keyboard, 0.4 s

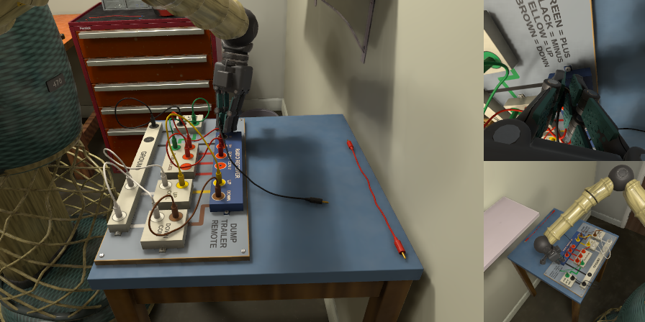R -53 435 777, -17 94 -30, 87 0 -50, 10. Camera 493, -2 58 82, 100 3 0

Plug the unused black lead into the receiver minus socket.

> z15
